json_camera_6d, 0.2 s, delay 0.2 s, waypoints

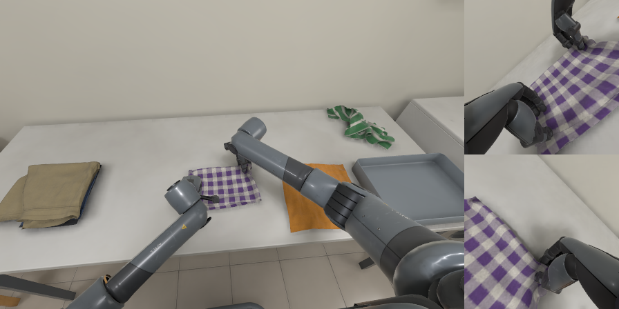R 46 57 828, 9 90 43, -20 -41 89, 0, tips 18 41 122, 24 57 125, 6 58 124, -13 51 121. L -131 155 751, -2 65 76, 9 75 -65, 32, tips 17 -23 124, 26 -71 125, 6 -72 125, -15 -71 121. Base. Head -7 49. Camera 1488, 0 -66 -75
{"right": {"position": [0.046, 0.057, 0.828], "rotation": [-0.975, 0.167, -0.145, -0.202, -0.406, 0.891], "gripper": 0.000, "thumb": [0.018, 0.041, 0.122], "index": [0.024, 0.057, 0.125], "middle": [0.006, 0.058, 0.124], "ring": [-0.013, 0.051, 0.121]}, "left": {"position": [-0.131, 0.155, 0.751], "rotation": [0.995, -0.054, 0.079, 0.092, 0.755, -0.650], "gripper": 0.032, "thumb": [0.017, -0.023, 0.124], "index": [0.026, -0.071, 0.125], "middle": [0.006, -0.072, 0.125], "ring": [-0.015, -0.071, 0.121]}, "base": [0.000, 0.000, 0.000], "head": [-0.119, 0.849]}

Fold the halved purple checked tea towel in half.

{"right": {"position": [0.047, 0.058, 0.828], "rotation": [-0.976, 0.166, -0.142, -0.199, -0.410, 0.890], "gripper": 0.000, "thumb": [0.021, 0.064, 0.112], "index": [0.022, 0.040, 0.117], "middle": [0.006, 0.050, 0.121], "ring": [-0.013, 0.051, 0.121]}, "left": {"position": [-0.132, 0.153, 0.752], "rotation": [0.996, -0.053, 0.067, 0.084, 0.756, -0.649], "gripper": 0.013, "thumb": [0.018, -0.036, 0.121], "index": [0.026, -0.065, 0.123], "middle": [0.006, -0.069, 0.124], "ring": [-0.015, -0.066, 0.121]}, "base": [0.000, 0.000, 0.000], "head": [-0.123, 0.849]}
